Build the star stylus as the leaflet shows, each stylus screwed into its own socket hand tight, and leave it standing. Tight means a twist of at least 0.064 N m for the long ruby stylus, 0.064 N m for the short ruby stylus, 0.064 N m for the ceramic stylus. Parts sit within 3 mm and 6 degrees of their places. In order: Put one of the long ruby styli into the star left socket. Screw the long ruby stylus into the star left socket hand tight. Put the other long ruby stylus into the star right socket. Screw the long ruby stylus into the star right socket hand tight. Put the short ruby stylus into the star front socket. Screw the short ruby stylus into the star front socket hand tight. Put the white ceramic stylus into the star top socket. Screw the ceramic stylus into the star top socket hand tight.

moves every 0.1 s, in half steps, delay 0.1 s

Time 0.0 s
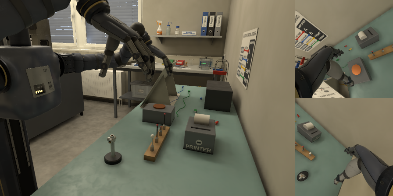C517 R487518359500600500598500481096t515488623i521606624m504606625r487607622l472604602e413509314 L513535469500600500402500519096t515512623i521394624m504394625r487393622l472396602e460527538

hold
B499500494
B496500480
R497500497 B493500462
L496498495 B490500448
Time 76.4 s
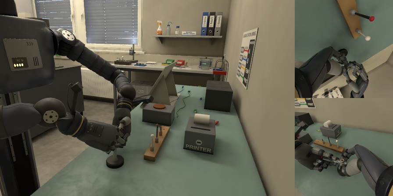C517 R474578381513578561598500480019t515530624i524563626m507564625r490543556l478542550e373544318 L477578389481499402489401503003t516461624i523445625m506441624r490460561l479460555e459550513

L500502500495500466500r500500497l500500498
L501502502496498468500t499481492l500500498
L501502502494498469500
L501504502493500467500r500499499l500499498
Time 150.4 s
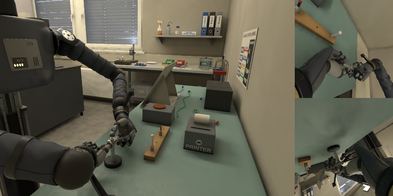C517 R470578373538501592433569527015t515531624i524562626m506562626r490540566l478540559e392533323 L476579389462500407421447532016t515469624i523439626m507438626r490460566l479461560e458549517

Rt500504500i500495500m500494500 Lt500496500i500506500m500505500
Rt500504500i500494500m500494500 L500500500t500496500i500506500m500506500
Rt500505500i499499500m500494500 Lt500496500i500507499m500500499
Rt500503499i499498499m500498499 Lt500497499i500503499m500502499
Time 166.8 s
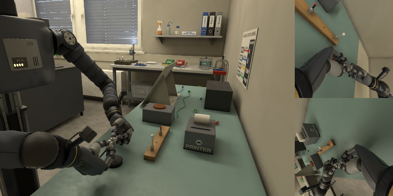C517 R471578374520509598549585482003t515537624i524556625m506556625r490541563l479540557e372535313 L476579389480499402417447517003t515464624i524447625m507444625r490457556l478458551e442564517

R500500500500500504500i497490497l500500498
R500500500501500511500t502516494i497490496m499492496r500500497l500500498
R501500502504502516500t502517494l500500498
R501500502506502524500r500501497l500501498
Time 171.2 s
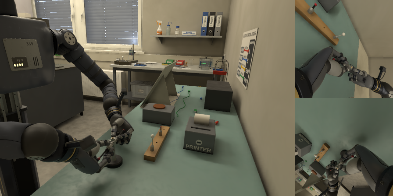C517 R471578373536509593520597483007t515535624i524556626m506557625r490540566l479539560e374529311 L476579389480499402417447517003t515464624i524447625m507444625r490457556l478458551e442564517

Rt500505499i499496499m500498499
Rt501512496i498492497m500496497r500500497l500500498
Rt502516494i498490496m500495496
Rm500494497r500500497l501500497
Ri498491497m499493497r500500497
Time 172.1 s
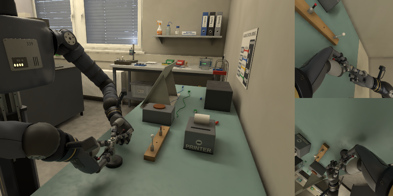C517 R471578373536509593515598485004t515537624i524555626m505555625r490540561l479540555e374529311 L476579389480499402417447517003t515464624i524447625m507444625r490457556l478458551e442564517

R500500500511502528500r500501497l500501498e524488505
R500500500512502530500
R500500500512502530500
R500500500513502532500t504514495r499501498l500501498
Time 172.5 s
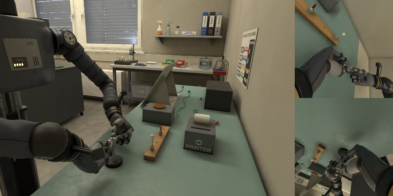C517 R471578373536508593494600493003t513537624i524554626m505556625r490541558l479541553e379527312 L476579389480499402417447518003t515464624i524447625m507444625r490457556l478458551e442564517

R500500500513502532500
R502500499512504530500
R502500499512504530500t507514495r500502499
R500500500512502530500
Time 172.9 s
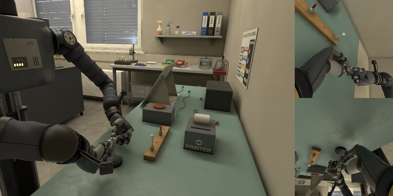C517 R471578373536508593471596503003t511537624i523553625m505557625r490542556l478541551e384527315 L476579389480499402417447518003t515464624i524447625m507444625r490457556l478458551e442564517

R500500500512502530500t508514495m500491496
R500500500513502532500t508516494i498492497m500490495
R500500500513502532500t509518493i498491496m500488494
R502500499512504530500t509519492
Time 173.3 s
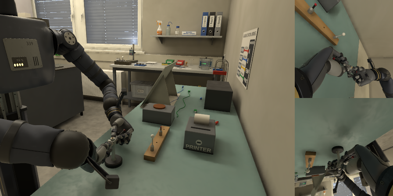C517 R471578373536508593449585512002t511538623i524552625m506558626r490543556l478541551e389528318 L476579389480499402417447518003t515464624i524447625m507444625r490457556l478458551e442564517

R502500499512504530500t510519493m499487494e528498517
R500500500512502530500t511519493m499486493
R500498500510502526500t508512496i498495498m499491496
R500500500506502515500t502502500i500499500m501498499
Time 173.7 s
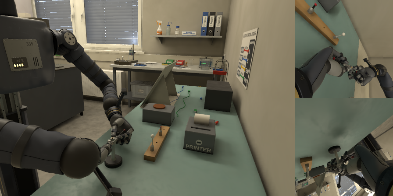C517 R471578373536509593432571519000t510539623i524551624m506558626r490543556l478541551e395528322 L476579389480499402417447517003t515464624i524447625m507444625r490457556l478458551e442564517

R501502497505498504500t500498500i500501500m500501500
R501502497511488496500t500497500i500503500m501502500
R504502500513484486500t501496500i500504500m500503500
R503502501502490471500t501494500i500507500m500504499r500499501l500500501
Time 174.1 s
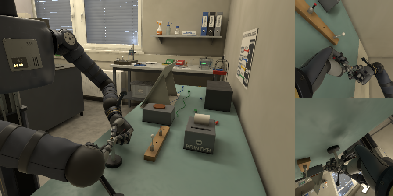C517 R471578373531503595430568520006t510537623i524553625m506561626r490543556l478541551e399530326 L476579389480500402417447518003t515464624i524447625m507444625r490457556l478458551e442564517

R500502500489496451500t503495501i500511500m500504499r500498504l500500503
R497500499477500426500t503496501m500502499r500499503l500499503
R497500499471500406500t503498501i500505501r500498506l501498505e412494441
R497498499469500400500m500499500r500499504l500499503
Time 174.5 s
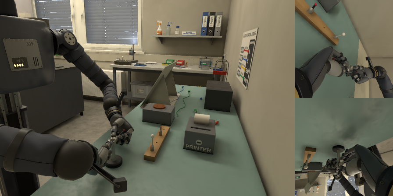C517 R471579373528500596467594510019t513531624i524564625m506565625r490542559l478541554e392531321 L476579389480499402417447518003t515464624i524447625m507444625r490457556l478458551e442564517

R500500500469500400500r500500504l500500503
R500500500468502399500t501500500m500499500r500500503l500500502
R499498498472502408500
R499498498481502437500r500500502e453532501
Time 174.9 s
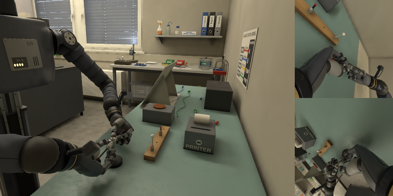C517 R471578373527500596541591488019t514530624i524564626m506564625r490541564l478540558e373535313 L476579389480499402417447518003t515464624i524447625m507444625r490457556l478458551e442564517

R500502500490502466500r500500502l501500501
R501502502497500486500
hold
Rl500499501
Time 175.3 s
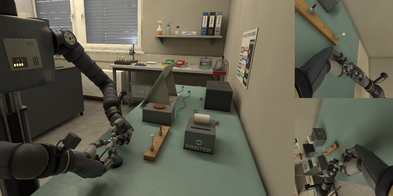C517 R471578373527500596561578483019t515530624i524564626m506564625r490541566l479540559e366540314 L476579389480499402417447517003t515464624i524447625m507444625r490457556l478458551e442564517

R500502500500502500500
hold
hold
R501498502487498505500
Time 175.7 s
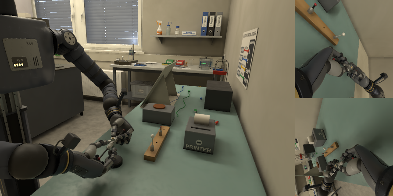C517 R471578373528500596561577482019t515530624i524564626m506564625r490541566l479539560e366540314 L476579389480500402417447517003t515464624i524447625m507444625r490457556l478458551e442564517

R503494501477496508500t500504500i500494500m500496500
R504494500482498505500t500505500m500495500
Ri499493499m500495500
R500500500t500505500i499493499m500495500
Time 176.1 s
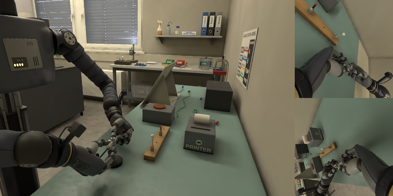C517 R472578373527512596558577474011t515534624i524559626m506560625r490541566l479539560e369534312 L476579389480499402417447517003t515464624i524447625m507444625r490457556l478458551e442564517

Rt500499500i500494500m500495500
Ri500501500m500495500
Rt501506498i499498499m500498499r500500499
Rt502514496i498495498m499495497r500500497l501501498
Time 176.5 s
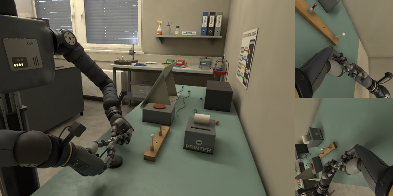C517 R471578373527512596558577474008t515533625i524556626m507556626r490541566l479539560e369534311 L476579389480499402417447517003t515464624i524447625m507444625r490457556l478458551e442564517

Rt502517495i498493497m499494496
Ri499493497r500500497l501500497
R500500500501500502500t501515495i499493497m500493496r500500497l500500497
R500500500502502508500r500500497
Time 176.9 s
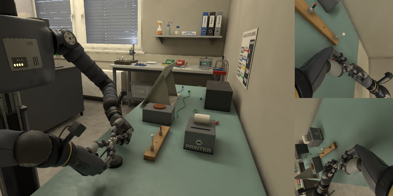C517 R471578373527512596558577474004t515536624i524555625m506556625r490541563l479539557e369534311 L476579389480500402417447517003t515464624i524447625m507444625r490457556l478458551e442564517

R502500499503502514500i498493497r500500497l500500498
R502500499506502522500r500500497l501501498
R502500499508504530500
R500500500509504532500r500501497l500501498
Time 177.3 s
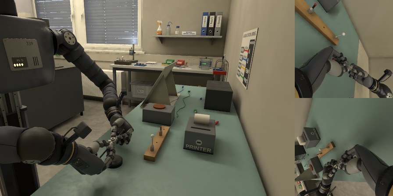C517 R472578373527512596547585476004t514537624i523554625m506557625r490540559l479540554e371532311 L476579389480500402417447517003t515464624i524447625m507444625r490457556l478458551e442564517

R500500500509504532500e523480501
R500500500509504532500
R500500500510504531500t505514495i499494498m499491496r499501498l500501498
R500500500510504531500
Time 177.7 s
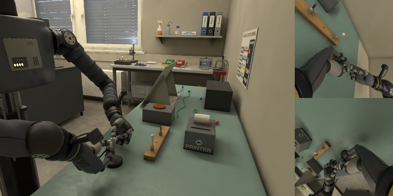C517 R472578373527513596524595481004t512537624i523554624m507558625r490541557l479541552e376528312 L476579389480499402417447517003t515464624i524447625m507444625r490457556l478458551e442564517

R502500499509504532500
R502500499509504532500t507516495i498494498m499490496r500501500
R502500499509504532500t507513496i498495498m500491496 Lt500485495i499505499m499509495
R502500499509504532500t508513496r500501500
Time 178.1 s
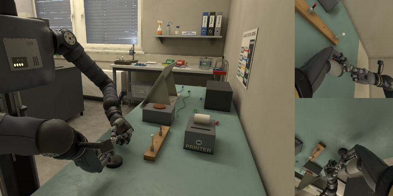C517 R472578373527512595500599487002t511538624i523553625m506557625r490542556l478542551e381527313 L476579389480499402417447517003t515464624i524447625m507444625r490457556l478458551e442564517

R499500498510504531500t509515495i499494498m500490495
R500500500510504531500t509518493m499488494e529490511
R502500499509504532500t510519492i498493497m499486493
R502500499509504532500
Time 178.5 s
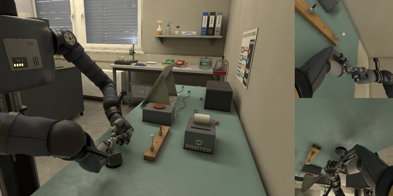C517 R472578373527512595476597494001t511538623i524551624m506558626r490543556l478542551e387525316 L476579389480499402417447517003t515464624i524447626m506444625r490457556l478458551e442564517

R500500500509504529500t508514495i498496498m499489495
R499500498505502518500t503505499i500499500m499496499
R499500498503500505500t501499501i501501501m499500500
R499502498513500495500t501498500i501503500m500501499
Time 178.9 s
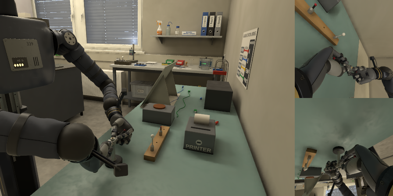C517 R472578373527513595460591499002t510538623i523551624m506560626r490543556l478542551e392525319 L476579389480499402417447518003t515464624i524447626m506444625r490457556l478458551e442564517

R500504500522500486500t501497500i500504500m500502499
R500504500509498472500t501495500i500505500m500503499
R500502500494498457500t502494501i500511501m500504500r500500503l500499504
R500498500485500444500t503495501m500502500r500499504l500499503
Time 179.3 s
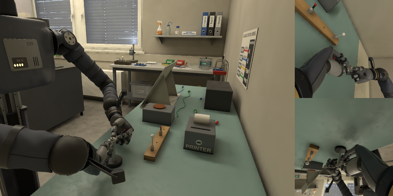C517 R472578373527500596474596507010t511534624i524556624m506563625r490543556l478542551e389530319 L476579389480499402417447518003t515464624i524447626m506444625r490457556l478458551e442564517

R497500499481500437500t503497501i500506501r500498507l501498506e442508475
R499500498481500433500l500500503
R500500500482500435500t502499500r500500503l500500503
R500500500486502451500t501500500r500500502l500500502
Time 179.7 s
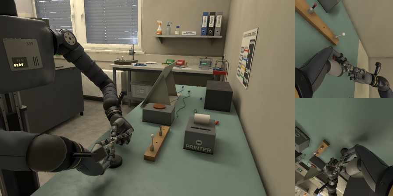C517 R472578373526500596523597494019t514530625i524564626m506564626r490541563l478540556e378532314 L476579389480499402417447518003t515464624i524447626m506444625r490457556l478458551e442564517

R500500500490502469500r500500502
R500500500496500484500
Rl500500501
Rr500499501 Li498505498
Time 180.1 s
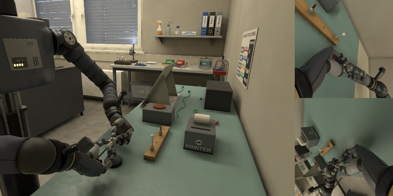C517 R471578373527500596543590488019t515530625i524564626m506564626r490541565l478540558e371536313 L476579389480499402417447518003t515464624i524447626m506444625r490457556l478458551e442564517

hold
R500500500498500501500l501499501
R497500504490498503500
R495498507485494506500t500505500i500495500m500495500
R496498505489496504500t500506500i500494500
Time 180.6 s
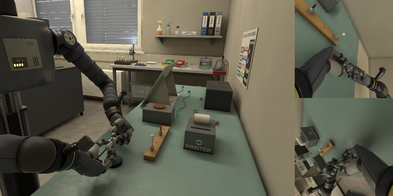C517 R471578373526503597542590486019t515530625i524564626m506564626r490540566l479539560e372535313 L476579389480499402417447518003t515464624i524447626m506444625r490457556l478458551e442564517

Rt500506500i500494500m500494500
Rt500505500i500494500m500494500
Rt500505500i500499500m500494500
Rt500500499m500494499
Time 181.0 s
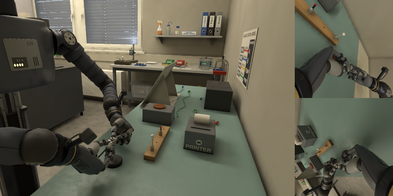C517 R471578374524509597540590482007t515536625i524558626m506558626r490540566l479539560e373533312 L476579389480499402417447518003t515464624i524447626m506444625r490457556l478458551e442564517

Rt501506498i499494498m500498498
Rt501513496i498490497m500495497r500501498l500501498
Rt502517494i498489496m499494496r500500497l501500497
Rm499493497l501500497
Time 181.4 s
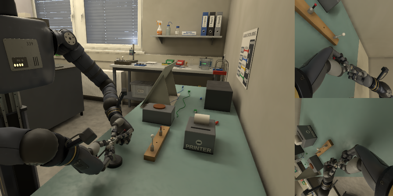C517 R471578374524509597540590482004t515537625i525557626m506556625r490540565l479539559e373533312 L476579389480499402417447518003t515464624i524447626m506444625r490457556l478458551e442564517

R500500500501500502500r500500497l501500497
R502500499502500508500i497490497r500500497
R502500499503500514500m500496498l500500498e516488500
R502500499506502522500i497489496r500500497l500500498
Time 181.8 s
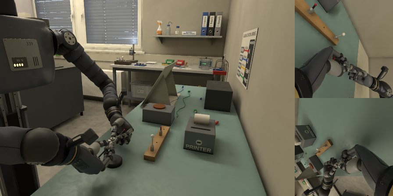C517 R471578374524509597537591483002t515538624i525557626m505554625r490540561l479539555e373532312 L476579389480499402417447517003t515464624i524447626m506444625r490457556l478458551e442564517

R500500500508502530500
R500500500509502532500r500501497l500501498
R500500500509502532500
R500500500509502532500t503515495i497491497m500494497l500501498
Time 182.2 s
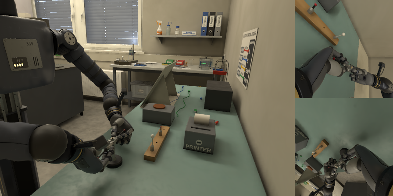C517 R471578374524508597516598488001t513539624i525556626m505554625r490540558l479540553e378529313 L476579389480499402417447518003t515464624i524447626m506444625r490457556l478458551e442564517

R500500500509502532500r500501498
R500500500509502532500
R500502500509502532500
R500500500509502532500t506514495r499502499l500501499e530492513
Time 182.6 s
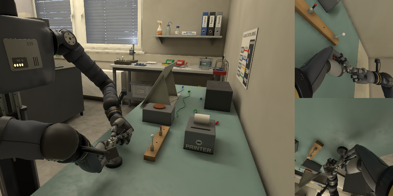C517 R471578374524508597491599494001t511539624i525555626m506555625r490541556l478541551e383528315 L476579389480499402417447518003t515464624i524447626m506444625r490457556l478458551e442564517

R500500500509502532500
R500500500509502532500t508516494i497491497m500492496l500501500
R500500500509502532500t508518493i497491496m500490495
R500500500509504532500t509520492i497490496m500489494
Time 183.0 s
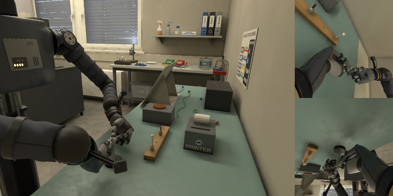C517 R471578374524508597467594500001t510539623i524554626m506556625r490543556l478542551e390527318 L476579389480499402417447518003t515464624i524447626m506444625r490457556l478458551e442564517

R500500500509502532500t510520492i497491496
R500500500509502532500m499488494
R500500500508502530500t509515495i498494497m499490495
R500500500504502519500t504505499i499498499m500496499
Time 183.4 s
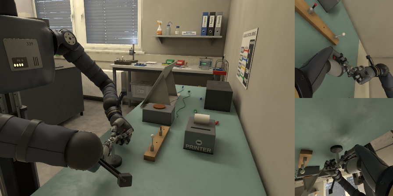C517 R471578374524508597446584506000t508540623i524553625m506556625r490543556l478542551e396527322 L476579389480499402417447518003t515464624i524447626m506444625r490457556l478458551e442564517

R500500500503502505500t501499500i500501500m500501500
R497502499509510495500t502497500i500503500m500502500
R497502499514516488500t502496500i500504500m500503499e463514479
R497502499506512474500t502496500i500504500m500504500
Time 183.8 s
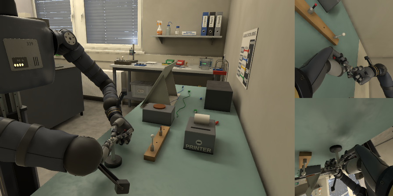C517 R471578374529504596444582514004t507538623i525555625m506558625r490543556l478542551e396529323 L476579389480499402417447518003t515464624i524447626m506444625r490457556l478458551e442564517

R498502501490504457500t504493501i500509500m500507500r500498504l501498503
R500500500477500435500t505494501i500509500m500505500r500499504l500499503
R500500500471500415500i499505500m500502500r500498507l501498505e429504464
R497500499467502408500t503498500l500499503 Lt499485494i498506497m500508496
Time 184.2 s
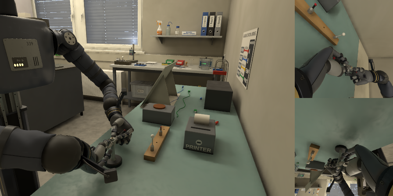C517 R471578374532499595481598507019t512531624i525565625m506565625r490542559l478541554e385530317 L476579389480499402417447518003t515464624i524447626m506444625r490457556l478458551e442564517

R497500499467502408500t502499500i499499500r500500504l500500502
R500500500467500408500r500500502l500500502
R500500500467500408500r500500502
R500500500469502412500
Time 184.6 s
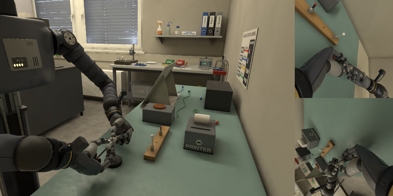C517 R471578374531500595549586484019t515530624i523564625m506564625r490541564l478540557e369536312 L476579389480499402417447518003t515464624i523447625m507444625r490457556l478458551e442564517

R500502500473502419500r500500502l501500502
R500504500478502437500
R499506498486502458500
R502502499492502477500
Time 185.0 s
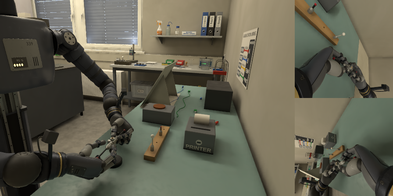C517 R470578374532500595585544471019t515530624i523564625m506564625r490541566l479540559e357553320 L476579389480500402417447517003t515464624i523447625m507444625r490457556l478458551e442564517

Rl500499500e496510509
R500502500501500497500
hold
hold
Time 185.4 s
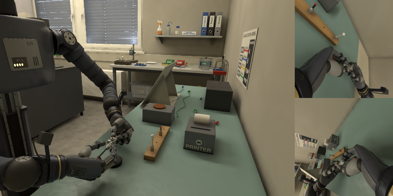C517 R470578374532500595588537470019t515530624i523564625m506564625r490541566l479539559e355558324 L476579389480499402417447518003t515464624i523447625m507444625r490457556l478458551e442564517

R502498499498502501500
R500498500490510506500
R499498498482516508500t500503500i500497500m500496500
R498496497486512503500i500496500m500495500
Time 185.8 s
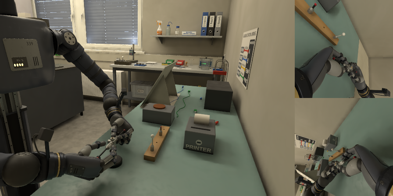C517 R470578374537506593585538464019t515530624i523564625m506564625r490541566l479539559e355555321 L476579389480499402417447518003t515464624i523447625m507444625r490457556l478458551e442564517

Rt500503500m500495500
Rt500503500i500496500m500495500
Ri500496500m500495500
Rt500503501i500496501m500495500
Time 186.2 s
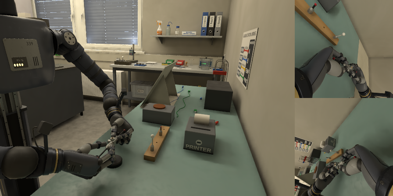C517 R470578374540510591584536459010t515534624i524559625m506558626r490541566l479539559e356548316 L476579389480499402417447517003t515464624i523447625m507444625r490457556l478458551e442564517

Rt500503500i500496500m500500499
Rt500499500i500495500m500501499
R499500503t500502500m500497499
Rt501509497i499495498m500493498r500500498
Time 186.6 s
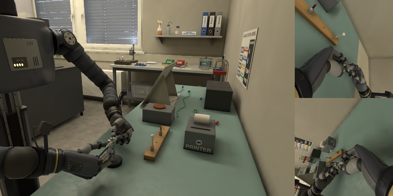C517 R470578374540510591584536459008t515534624i524556626m506558625r490541566l479539559e356548316 L476579389480499402417447517003t515464624i523447625m507444625r490457556l478458551e442564517

Rt501516495i498493497m499490497r500500497l501500497
Rt502516494
Ri498493497r500500497
R500500500501500502500t502515495m500492496r500500497l501501497
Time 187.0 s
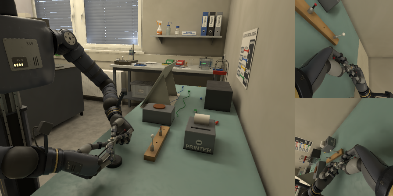C517 R470578374540510591584536460004t515536624i524555625m506556626r490541564l479539557e356548316 L476579389480499402417447518003t515464624i523447625m507444625r490457556l478458551e442564517

hold
R501500502504500507500r500500497
R501500502506502515500r500500497l500500498
R501500502510502522500e534432467 Lt500485495i499506498m499509496
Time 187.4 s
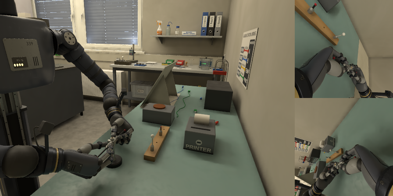C517 R470578374540509591582541460004t515536624i523555625m507556626r490540560l479540554e357546315 L476579389480500402417447517003t515464624i523447625m507444625r490457556l478458551e442564517

R500500500513502527500t502517494i499492497m499490495r500501497l500501498
R502500499512504530500t503519493m499489494
R502500499512504530500t503520492i498491496m499487493l500501499
R502500499513502532500r500501499l500501499
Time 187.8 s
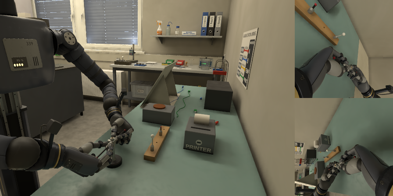C517 R470578374540510591571560463003t514537624i524553625m506556626r490541557l479541552e366531309 L476579389480499402417447517003t515464624i524447625m507444625r490457556l478458551e442564517

R500500500513502532500t504520493i497492497
R500500500512504530500t506520492
R500500500514504529500i498493497m498486493r499501499
R500500500515502531500
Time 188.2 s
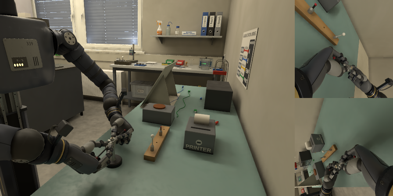C517 R470578374540510591554578468002t511537624i523553625m507557626r490542557l478541551e372520308 L476579389480499402417447518003t515464624i524447625m507444625r490457556l478458551e442564517

R500500500513502532500
R502500499512502530500t509519493
R501500497514502529500
R501500497515504531500
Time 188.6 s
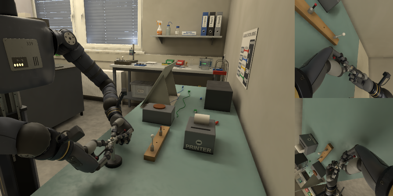C517 R470578374540510591534591476001t510538623i524552624m505556626r489543556l478541551e376516308 L476579389480499402417447518003t515464624i524447625m507444625r490457556l478458551e442564517

R500500500513504532500t511519493m500486493
R502502499512502530500
R501502497513502527500t509514495i498496498m500489494
R499500498510502517500t504505499i499499500m500496498
